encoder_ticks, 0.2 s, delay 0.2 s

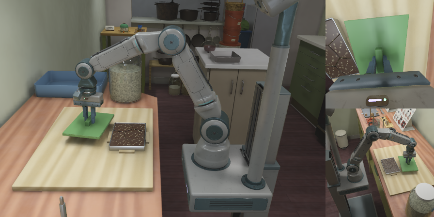R joints 12 24 6 93 -3 62 -86, 574 -70 84, 1 0 -100, 99 -16 1, 18. Torso joints 557. Base. Camera 320 1038 649, -4 -91 -41, -100 3 3
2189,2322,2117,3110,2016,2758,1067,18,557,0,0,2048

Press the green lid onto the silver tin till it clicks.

2199,2183,2135,3314,2024,2698,1022,11,557,0,0,2048
